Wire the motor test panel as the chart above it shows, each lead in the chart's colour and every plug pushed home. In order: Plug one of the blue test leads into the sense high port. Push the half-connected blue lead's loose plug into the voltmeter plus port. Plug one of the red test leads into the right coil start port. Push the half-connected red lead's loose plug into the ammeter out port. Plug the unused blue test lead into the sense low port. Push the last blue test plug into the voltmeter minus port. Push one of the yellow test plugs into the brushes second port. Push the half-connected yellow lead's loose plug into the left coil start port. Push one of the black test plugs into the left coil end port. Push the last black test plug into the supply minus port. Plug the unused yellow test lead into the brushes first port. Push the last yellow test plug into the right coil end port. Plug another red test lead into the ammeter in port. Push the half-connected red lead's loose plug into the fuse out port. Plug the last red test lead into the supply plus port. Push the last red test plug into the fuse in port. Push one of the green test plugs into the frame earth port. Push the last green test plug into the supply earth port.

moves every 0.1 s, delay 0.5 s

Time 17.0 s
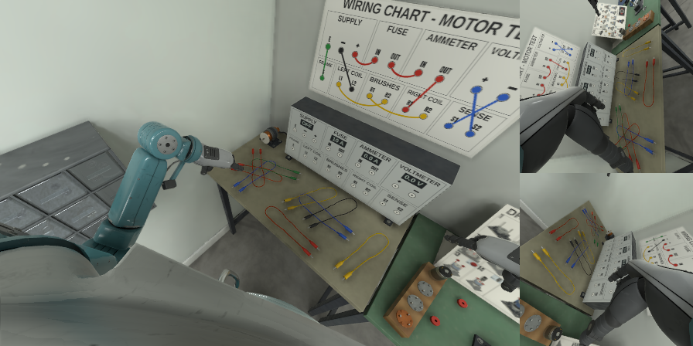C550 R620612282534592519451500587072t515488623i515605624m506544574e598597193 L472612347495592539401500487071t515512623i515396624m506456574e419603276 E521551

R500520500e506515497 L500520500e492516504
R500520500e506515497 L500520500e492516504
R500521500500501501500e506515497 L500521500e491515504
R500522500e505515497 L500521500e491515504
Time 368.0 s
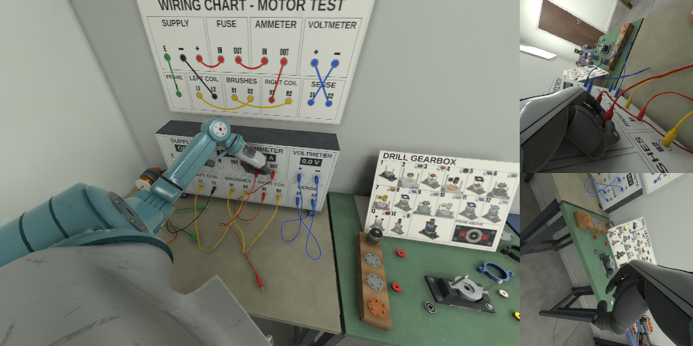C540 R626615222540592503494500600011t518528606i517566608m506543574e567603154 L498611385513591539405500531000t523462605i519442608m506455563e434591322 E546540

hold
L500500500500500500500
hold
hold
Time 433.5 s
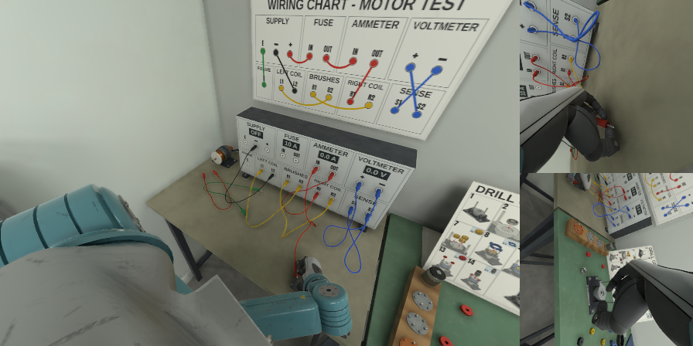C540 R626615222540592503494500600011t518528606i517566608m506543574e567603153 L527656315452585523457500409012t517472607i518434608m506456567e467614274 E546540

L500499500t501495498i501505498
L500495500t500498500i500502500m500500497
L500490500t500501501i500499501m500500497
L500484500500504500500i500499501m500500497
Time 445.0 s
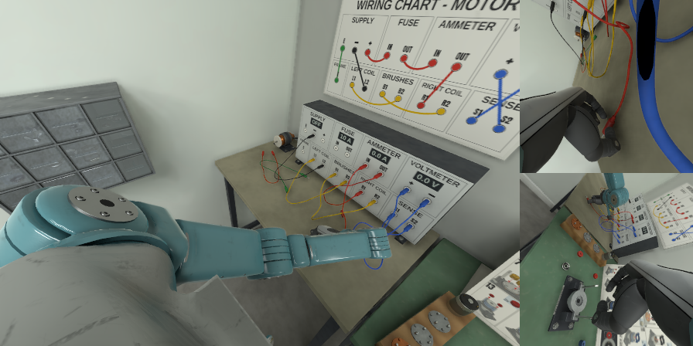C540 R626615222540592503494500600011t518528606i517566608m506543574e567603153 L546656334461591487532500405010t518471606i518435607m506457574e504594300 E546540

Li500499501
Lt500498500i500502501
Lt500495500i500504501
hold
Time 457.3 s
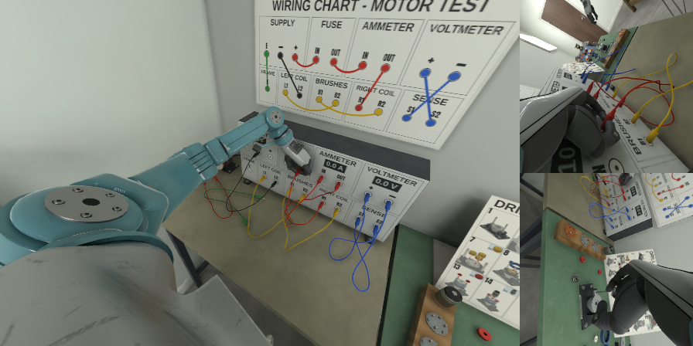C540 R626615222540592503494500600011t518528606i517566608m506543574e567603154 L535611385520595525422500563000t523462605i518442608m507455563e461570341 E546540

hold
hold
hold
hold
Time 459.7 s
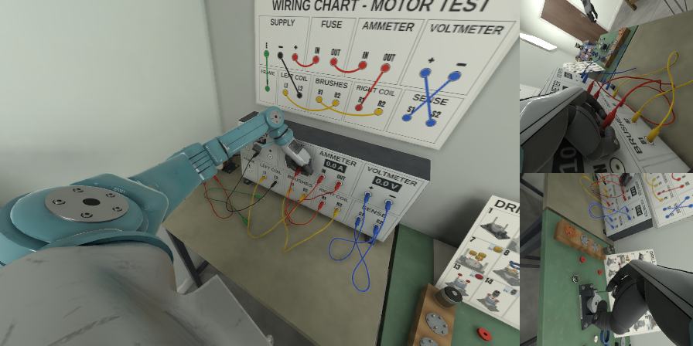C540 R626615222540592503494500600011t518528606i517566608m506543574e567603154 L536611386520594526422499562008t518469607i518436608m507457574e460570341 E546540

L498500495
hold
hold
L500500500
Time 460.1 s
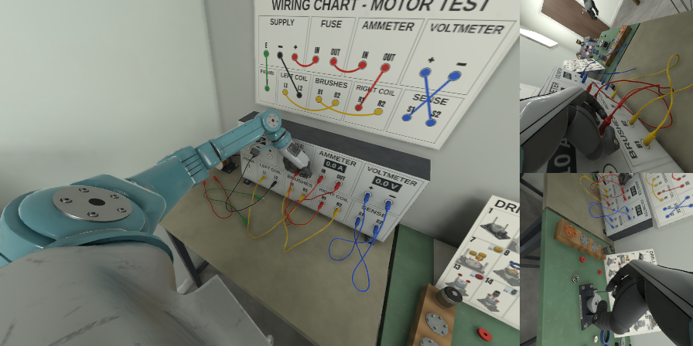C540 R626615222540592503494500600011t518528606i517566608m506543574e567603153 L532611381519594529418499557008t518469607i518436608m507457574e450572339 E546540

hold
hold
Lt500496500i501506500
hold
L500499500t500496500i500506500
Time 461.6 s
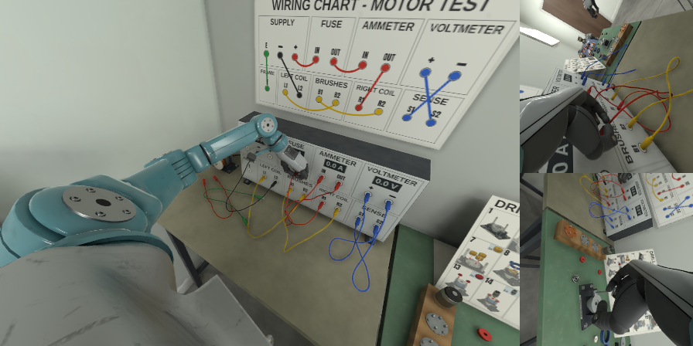C540 R626615222540592503494500600011t518528606i517566608m506543574e567603153 L532611380520593530417500556000t518464607i519446609m507457574e448573339 E546540

Lt501488494i503512492m500500497
Lm500500497
hold
Lm500500497
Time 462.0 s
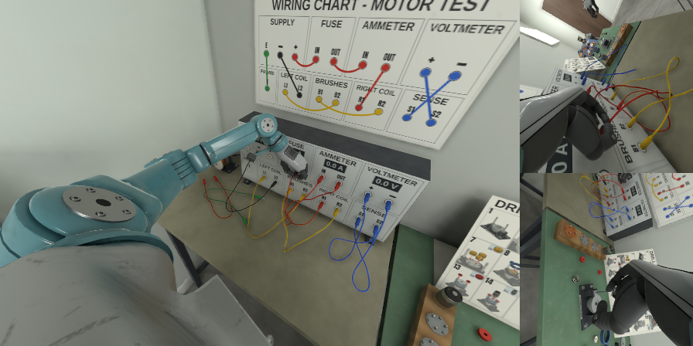C540 R626615222540592503494500600011t518528606i517566608m506543574e567603153 L531611380520593530417500556000t518463606i519449608m507457571e448573339 E546540

hold
L500499501
L501498502m500499498
L502498503t502486492i503514490
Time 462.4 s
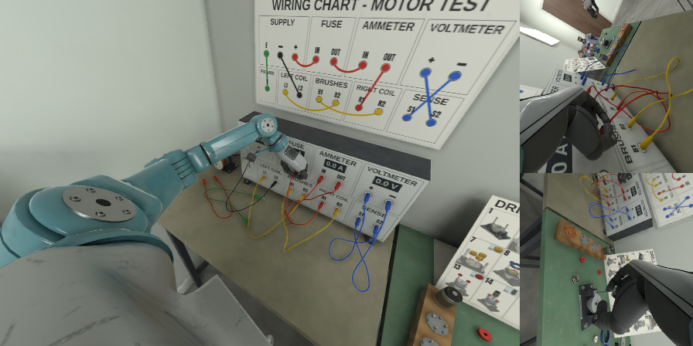C540 R626615222540592503494500600011t518528606i517566608m506543574e567603153 L531611379520593530417500556000t518463606i519449608m507456566e448573339 E546540

L503498505500501500500t502484490i504516488
L504498507500503500500t502481488i504518486m500499499
L505499508500503499500t503479487i505520484
L506499509501503499500t502477485i505522482
L507498510501503499500t503475482i506523479
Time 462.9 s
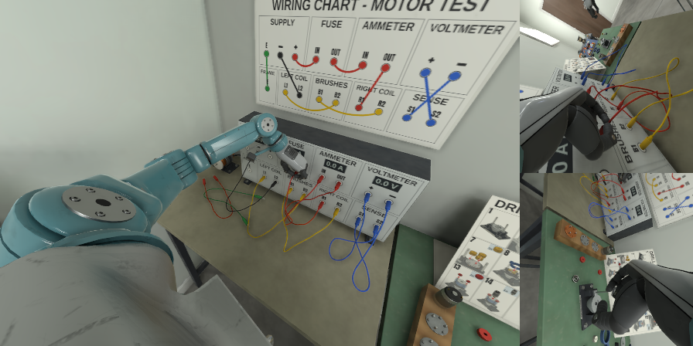C540 R626615222540592503494500600011t518528606i517566608m506543574e567603154 L532611380520593530417500556000t518463606i519449608m507456563e448573339 E546540

L508498512501502499500
L506499511500502500500
L506498513501503500500t502476484
L508498515501503499500
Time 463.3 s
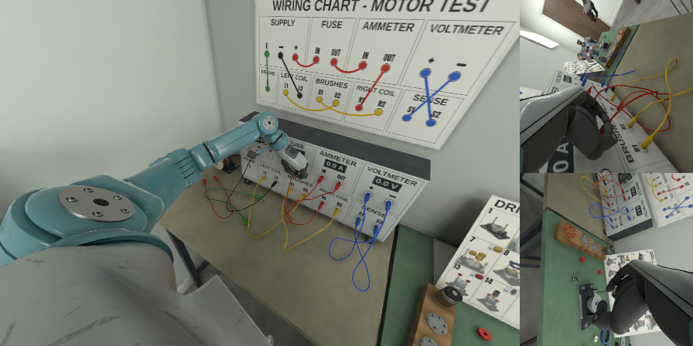C540 R626615222540592503494500600011t518528606i517566608m506543574e568603154 L532611381521594528420500560000t519463605i519449608m507455562e452572340 E546540

L508498516501502499500
L502502503500500500500
hold
hold
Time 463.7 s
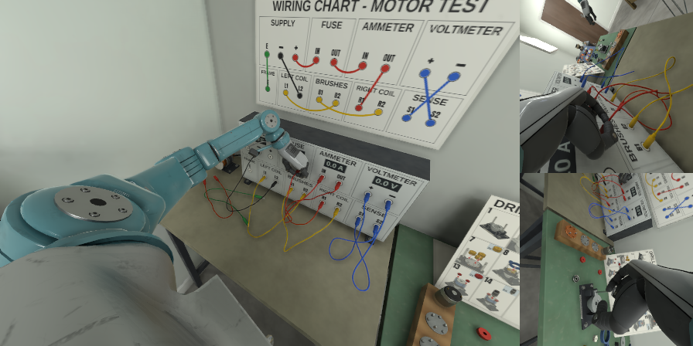C540 R626615222540592503494500600011t518528606i517566608m506543574e568603154 L534611382522594527423500563000t521462604i519448608m507455562e455572341 E546540

hold
hold
hold
hold
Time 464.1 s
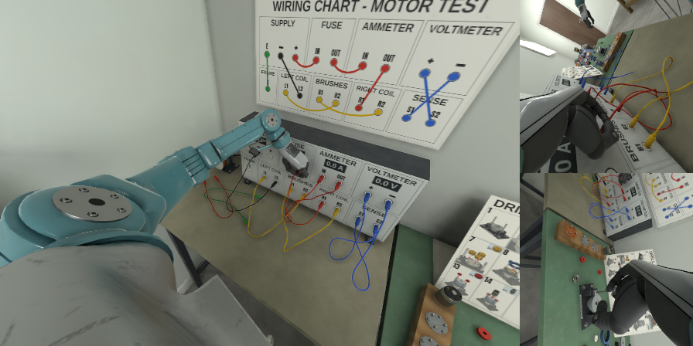C540 R626615222540592503494500600011t518528606i517566608m506543574e567603153 L533611381522594526424500565000t521462604i519448608m507455562e455572340 E546540

Le507505498
Le512513494
Le516516492
Le518516491
Le520515490
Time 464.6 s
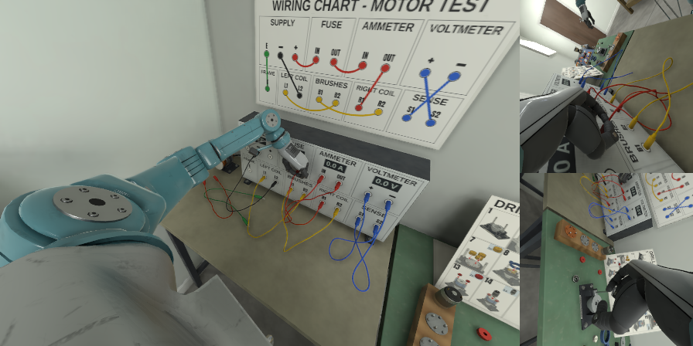C540 R626615222540592503494500600011t518528606i517566608m506543574e567603154 L533611382522594526424500565000t521462604i519448608m507455562e455572341 E546540

Le521514490
Le522513490
Le524511490
Le525508490
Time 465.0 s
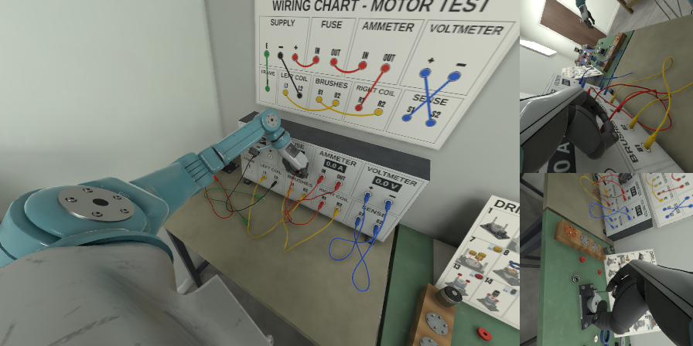C540 R626615222540592503494500600011t518528606i517566608m506543574e567603154 L533611382522594526424500565000t521462604i519448608m507455562e460578337 E546540

Le520505492
hold
hold
L501501501500500500500
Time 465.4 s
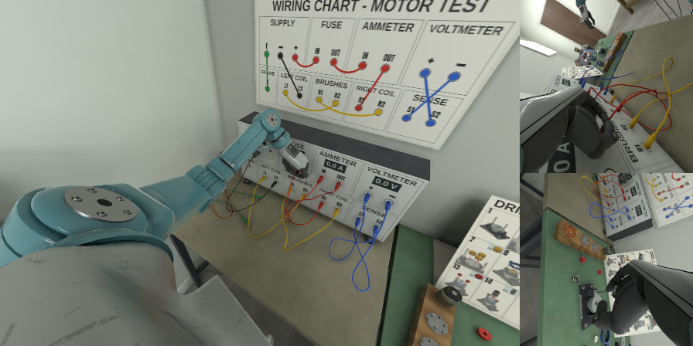C540 R626615222540592503494500600011t518528606i517566608m506543574e567603154 L533611382522594526424500565000t521462604i519448608m507455562e468584333 E546540

hold
L501501502
hold
hold
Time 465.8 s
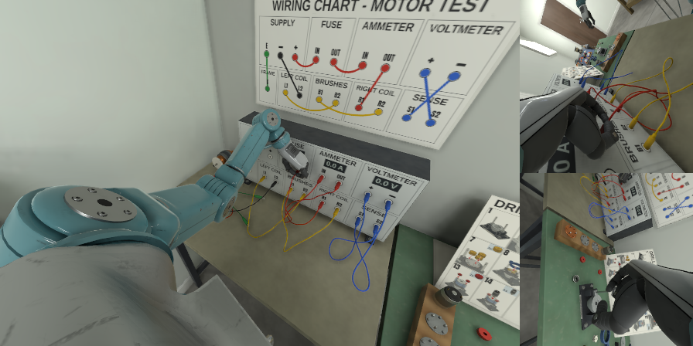C540 R626615222540592503494500600011t518528606i517566608m506543574e567603154 L533611382522594526424500565000t521462604i519448608m507455562e473586331 E546540

L500500501
hold
hold
hold
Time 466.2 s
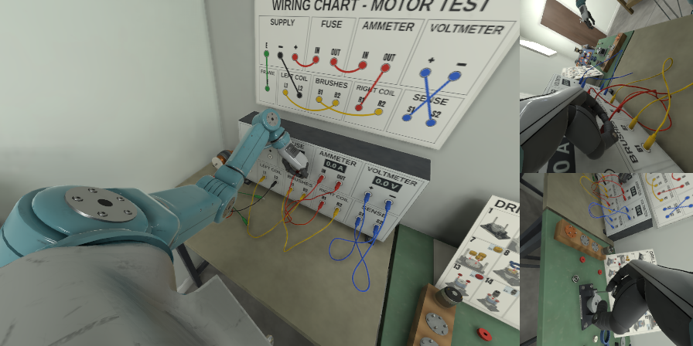C540 R626615222540592503494500600011t518528606i517566608m506543574e567603154 L533611381522594526424500565000t521462604i519448608m507455562e473586330 E546540

L500500500
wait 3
L500500501i506523480
L501500503t500484491i504515488m500501503
L502501505t498499499i500498497m500501504
L502501505500499500500t497509502i498487500m499501510
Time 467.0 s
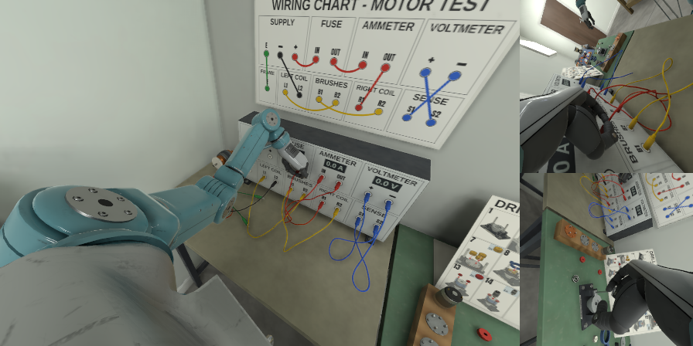C540 R626615222540592503494500600011t518528606i517566608m506543574e567603153 L533611381522594526424500565000t520462605i519448608m507455562e472586330 E546540

Lt497511502i499486500m499501506
Lt497511502i498488501m500500503
Lt499504500i499496500m500500502
Lm500500503
Lt500499500i500502500m500500503
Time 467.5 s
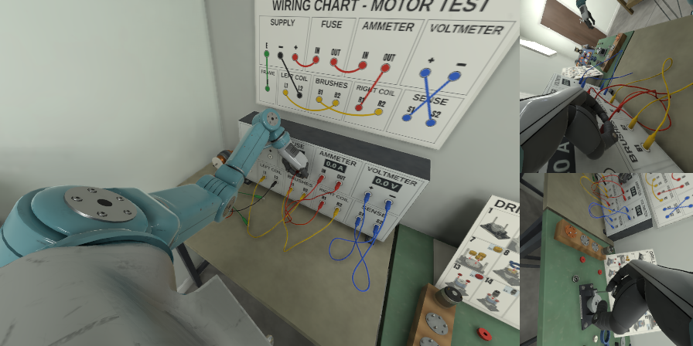C540 R626615222540592503494500600011t518528606i517566608m506543574e567603154 L533611382522594526424500564000t519464605i519443607m507456568e473585331 E546540

L500500500
hold
L500499500
L500498499
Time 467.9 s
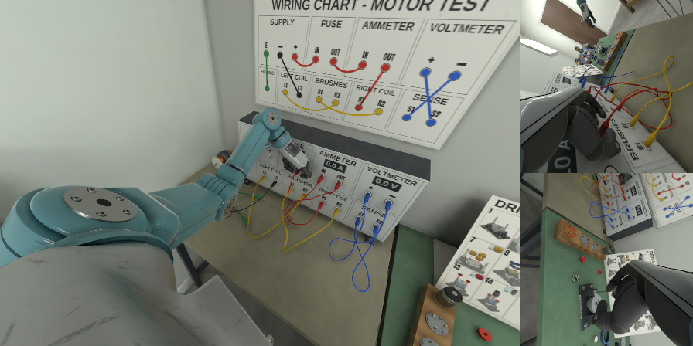C540 R626615222540592503494500600011t518528606i517566608m506543574e567603153 L533611382522594526423500564013t517473606i517433608m506457573e473585331 E546540

L498497497
L494494493501500499500
L489489485504500497500
L482485477507499495500
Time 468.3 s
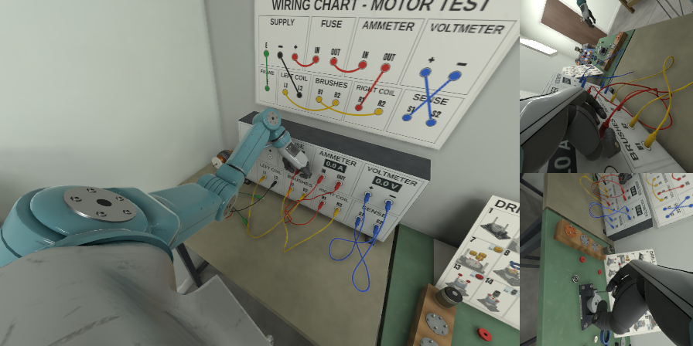C540 R626615222540592503494500600011t518528606i517566608m506543574e567603153 L533611382522594526423500564012t517472606i517434608m506457574e473585331 E546540

L471485471509498493500e458527478
L463489470510496492500e450526473
L453498478507493494500e452523469
L446507487503489497500e458519467
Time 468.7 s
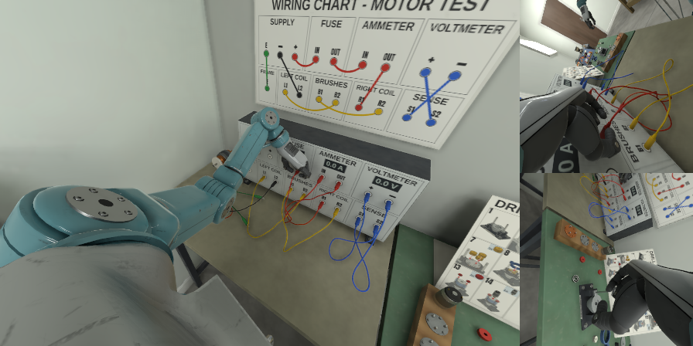C540 R626615222539592503494500600011t518528606i517566608m506543574e567603153 L531608379524593529423500564012t517472606i517434608m506457574e470588328 E546540

L442513493501487499500e462515466
L441515496500486500500e466512465
L442515497500486500500e471509465
L448514497500487500500
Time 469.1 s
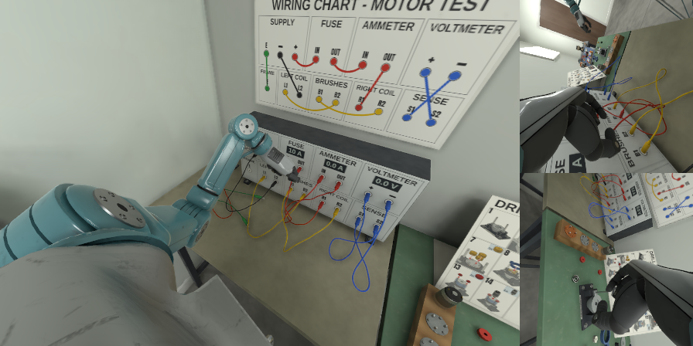C540 R626615222540592503494500600011t518528606i517566608m506543574e567603153 L516604368530586542419499559012t517472606i517434608m506457574e452599317 E546540

L461511498500490501500
L475507499500494501500
L488504500
L496501500
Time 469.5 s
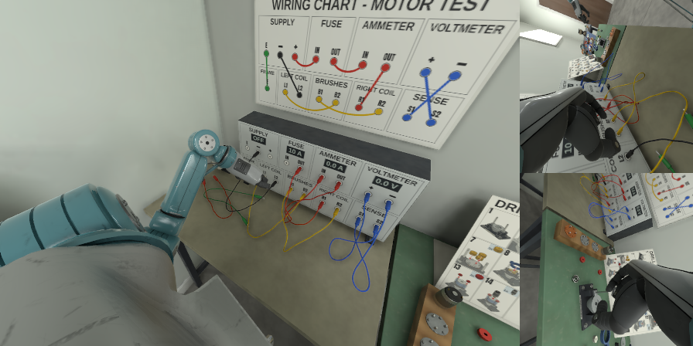C540 R626615222539592503494500600011t518528606i517566608m506543574e567603153 L491609366522585548409500542012t517472606i517434608m506457574e437605302 E546540

hold
hold
B500501498
B499505488
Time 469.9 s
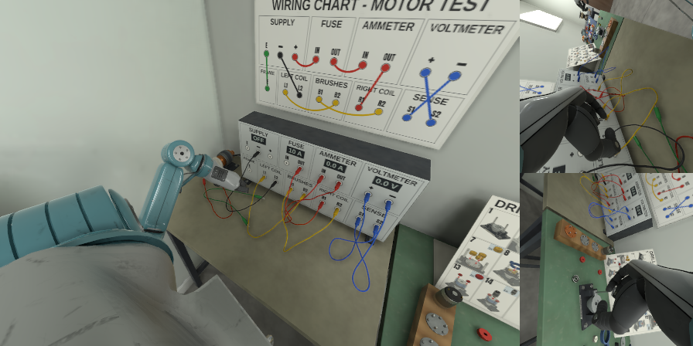C540 R626615222540592503494500600011t518528606i517566608m506543574e567603153 L479612365517585551406500533012t517472606i517434608m506457574e432606295 E546540

B497511470
B495517454
B494521445
B494521446
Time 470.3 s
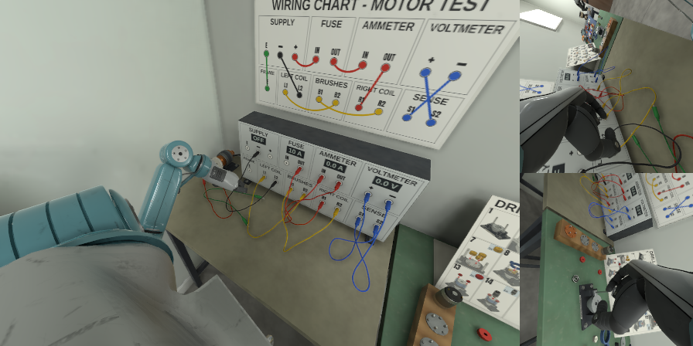C540 R626615222539592503494500600011t518528606i517566608m506543574e567603153 L479612365517585551406499533012t517472606i517434608m506457574e432606295 E546540

B495517456
L501500500500499500500 B497510473
hold
L501500499
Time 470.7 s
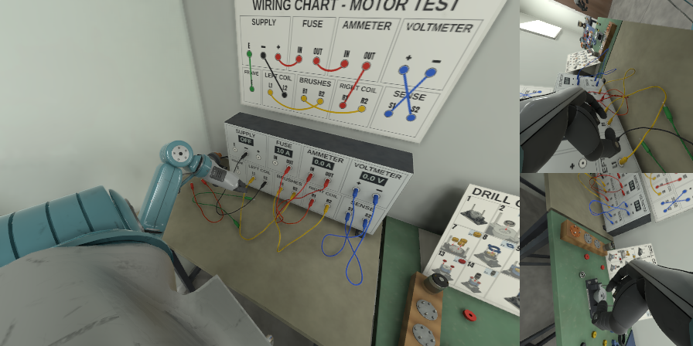C540 R626615222539592503494500600011t518528606i517566608m506543574e567603153 L479612365517585551406499533012t517472606i517434608m506457574e432606295 E546540

hold
hold
hold
hold
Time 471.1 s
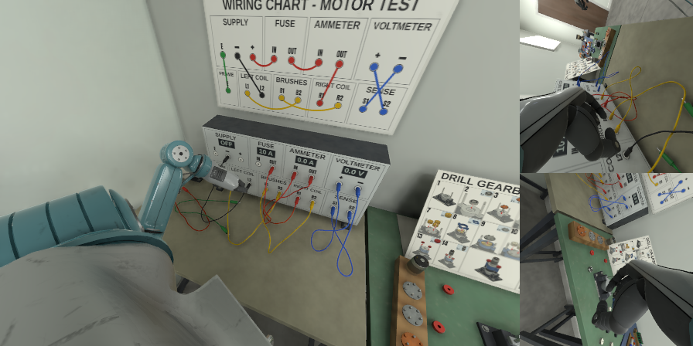C540 R626615222540592503494500600011t518528606i517566608m506543574e567603153 L479612365516585551405499532012t517472606i517434608m506457574e432606295 E546540

hold
L493502495500498500500
L484504488500497500500
L472507479500494500500
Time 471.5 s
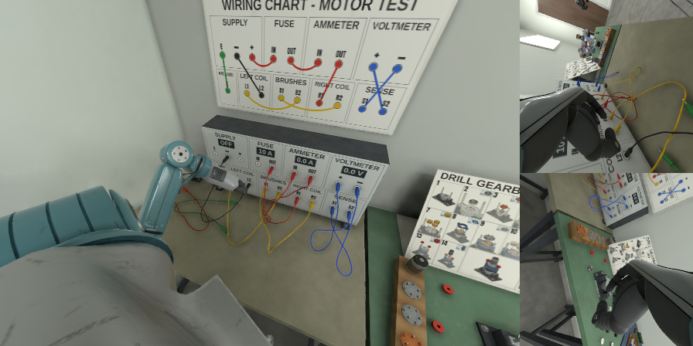C540 R626615222540592503494500600011t518528606i517566608m506543574e567603153 L479612365516585551405499532012t517472606i517434608m506457574e432606294 E546540

L461509474500491500500
L453510480500488500500e492502459
L448511492500485500500
L446512507499482500500
L444512517499480500500
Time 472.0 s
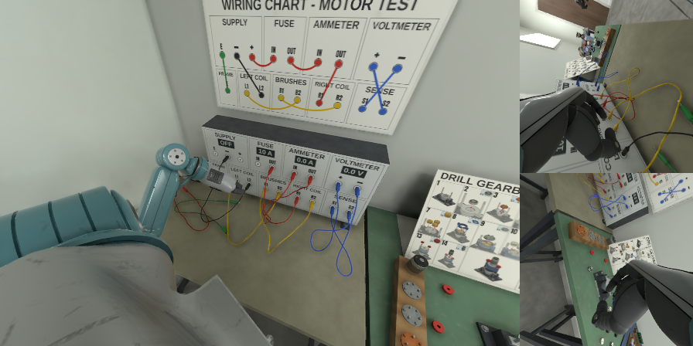C540 R626615222540592503494500600011t518528606i517566608m506543574e567603153 L474613361515585551404499529012t517472606i517434608m506457574e429607287 E546540

L443511522500480500500e495498502
L443511524500480501500e497498507
L445512525500479501500
L448513527500480501500
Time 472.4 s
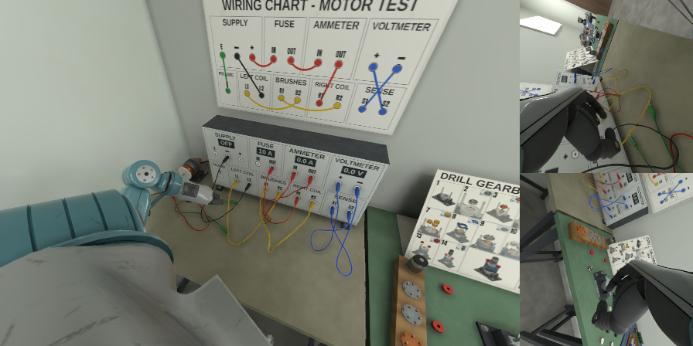C540 R626615222540592503494500600011t518528606i517566608m506543574e567603153 L454618355505585553400500510012t517472606i517434608m506457574e426607273 E546540

L458517533500483500500
L470521540500485500500
L483527546501488501500
L492531548501491501500
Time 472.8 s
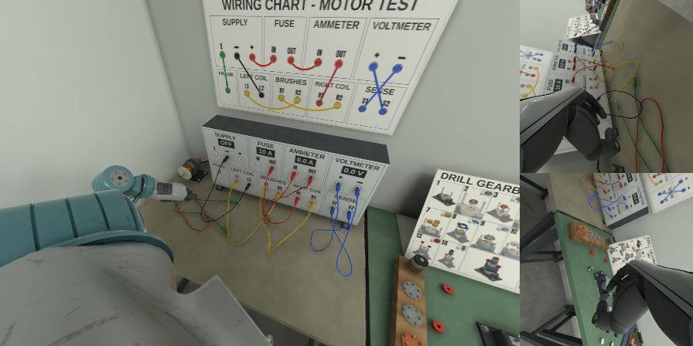C540 R626615222540592503494500600011t518528606i517566608m506543574e567603153 L429623364490585552402500481012t517472606i517434608m506457574e424606275 E546540

L495532542500494501500e511496536
L496531533500496501500
L498525520
L499518510
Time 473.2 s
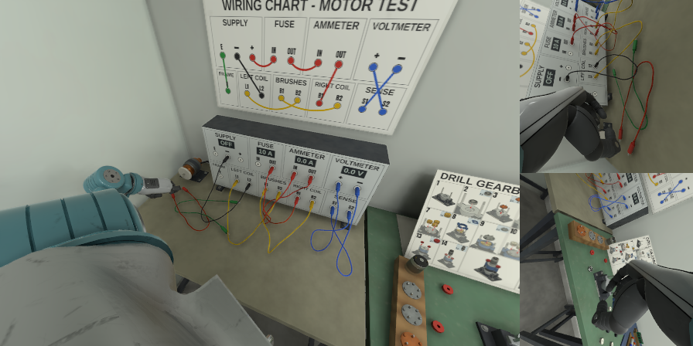C540 R626615222540592503494500600011t518528606i517566608m506543574e567603153 L412631379478585547409501458012t517472606i517434608m506457574e423604286 E546540

L500509504
hold
hold
L501500500500499500500
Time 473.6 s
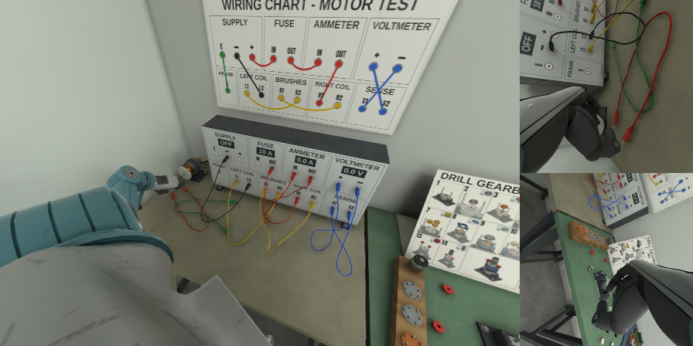C540 R626615222539592503494500600011t518528606i517566608m506543574e567603153 L409644394474585546413500450012t517472606i517434608m506457574e426602298 E546540

hold
L500500500
hold
hold
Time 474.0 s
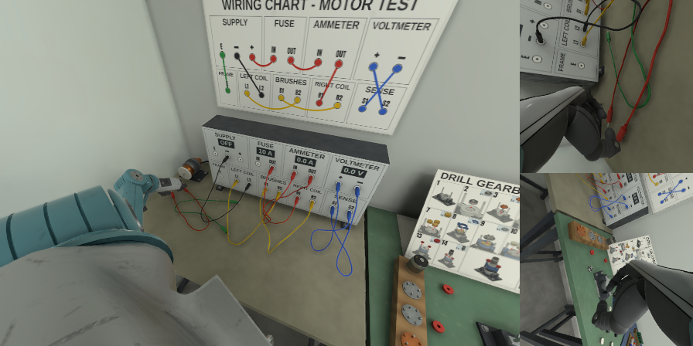C540 R626615222540592503494500600011t518528606i517566608m506543574e567603153 L409647396474585546413500450012t517472606i517434608m506457574e426601300 E546540

hold
L497507505500501500500
L494515509
L494517508500501500500
L497515504
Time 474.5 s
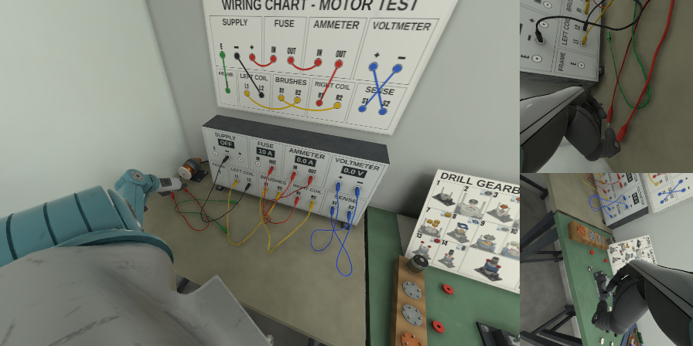C540 R626615222540592503494500600011t518528606i517566608m506543574e567603153 L409648396473585546414500450012t517472606i517434608m506457574e426602300 E546540

L499510502
L499508502
L499506501
L500504501
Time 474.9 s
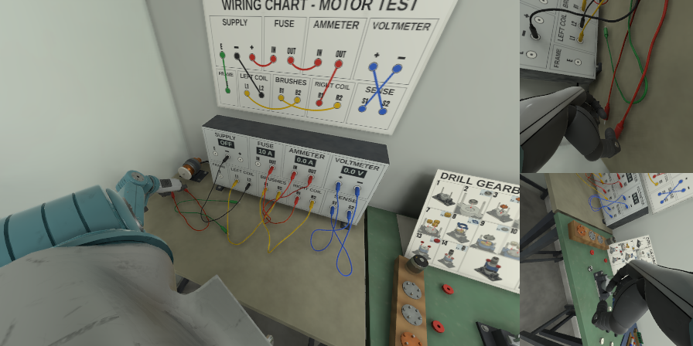C540 R626615222540592503494500600011t518528606i517566608m506543574e567603153 L407652398474585546413500451012t517472606i517434608m506457574e426599304 E546540

hold
hold
Lt501499500
hold
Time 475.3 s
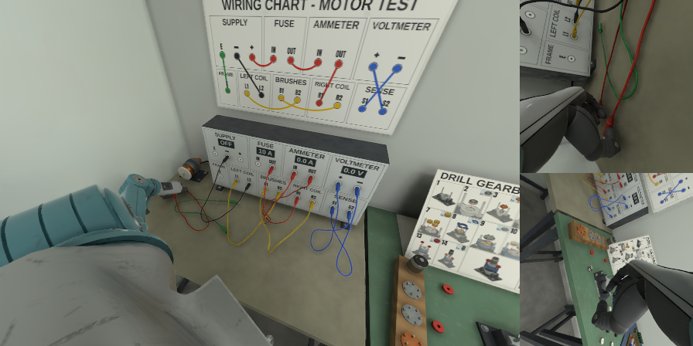C540 R626615222540592503494500600011t518528606i517566608m506543574e567603153 L406656399474585546413500451012t517472606i517434607m506457574e426598306 E546540

Lt501498500i500502501
L500503500t500496500i500504501
hold
L499504499t500497500i500505500
Lt500498500i500505500
Lt500498500
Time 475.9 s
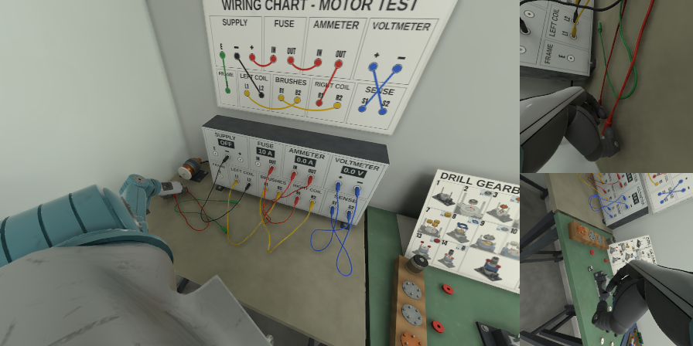C540 R626615222540592503494500600011t518528606i517566608m506543574e567603153 L406656400474585546413500451010t517471606i518435607m506457574e426598306 E546540

Lt500498500i500504501
L500501499t501500500i500501500
L500498498t501497498i501504498m500500498
L500491498t501492495i501508495m500500497
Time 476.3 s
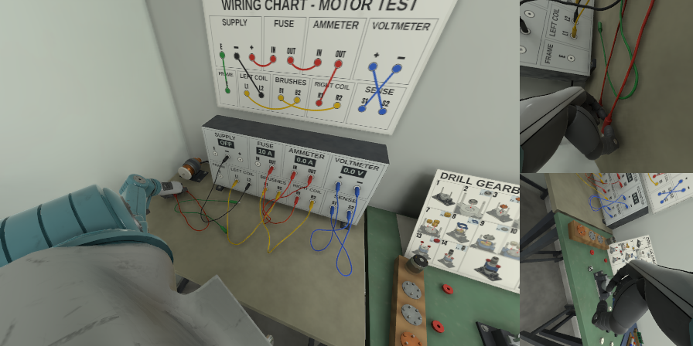C540 R626615222539592503494500600011t518528606i517566608m506543574e567603153 L406656400474585546413500451004t517467606i518440607m506457574e426598307 E546540

L500482499t501495497i501505497m500500497
L501476497t500498499i500502499m500500497
L503474495m500500497
L503478495m500500497
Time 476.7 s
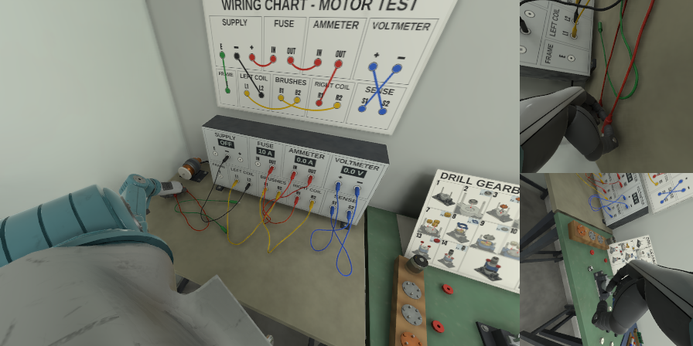C540 R626615222540592503494500600011t518528606i517566608m506543574e567603153 L406656399474585546413500451002t518466606i518442607m506457574e426598306 E546540

L502484496t500496499i501505499m500500497
L501491498
Lt500496498i501505498m500500497
hold
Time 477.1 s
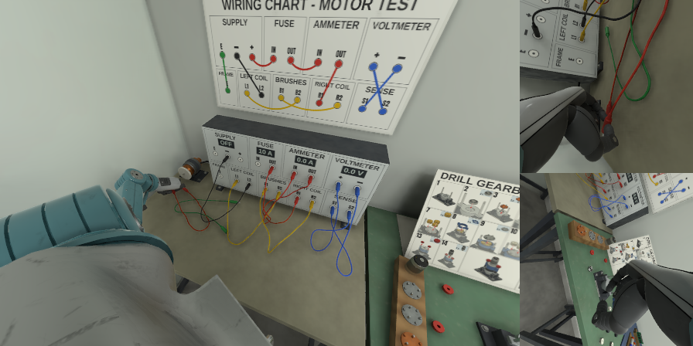C540 R626615222540592503494500600011t518528606i517566608m506543574e567603153 L407646398474585546413500451002t518466606i518442607m506456569e425599302 E546540

hold
L501493494500502500500t501495498m500499498
L503486486500504500500
L506476474500506500500e497506479
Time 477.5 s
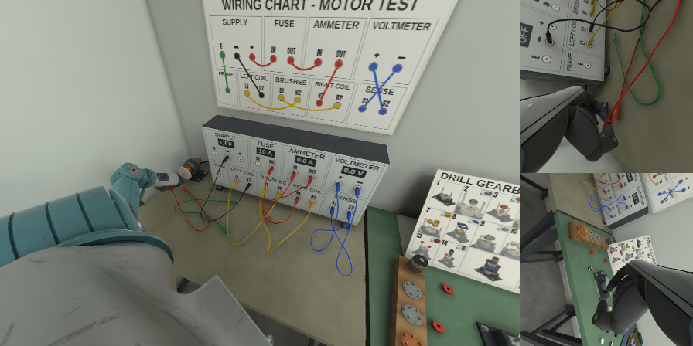C540 R626615222540592503494500600011t518528606i517566608m506543574e567603153 L408642397474585546413500451002t518466606i519443608m506456565e424600300 E546540

L511468466500508500500t500494497i501505497
L519466463500512500500t500493497i501506497
L528469465499516499500t500492496i501507496
L540474470498519499500t501491496i502508496
L550479474498522500500t501489495i502509495
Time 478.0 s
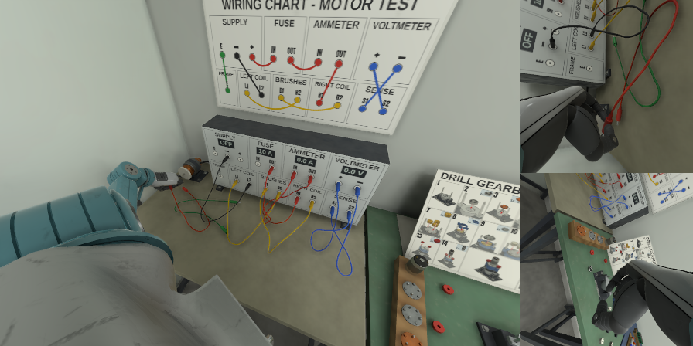C540 R626615222540592503494500600011t518528606i517566608m506543574e567603153 L409638393476585547411500454002t518466606i519443608m506455563e423601295 E546540

L555482476499523500500t501488494i502510494e503503498
L557483477499524499500t501489494
L557483478498524499500
L556483479498524499500
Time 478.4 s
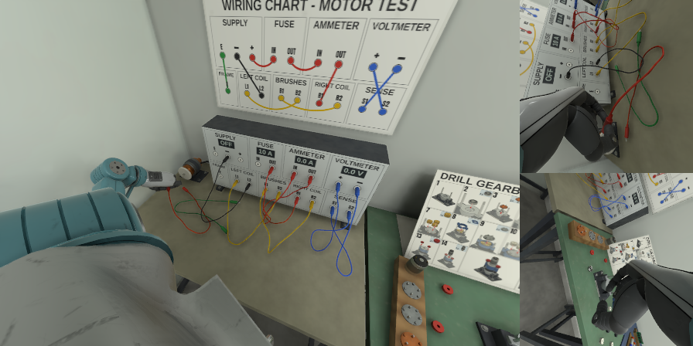C540 R626615222540592503494500600011t518528606i517566608m506543574e567603153 L418624378485585551404500472002t518466606i518443608m506455563e421603286 E546540

L554484485499522499500
L550486496499519499500e500493525
L542491516499513500500e498486535
L533496535499507500500
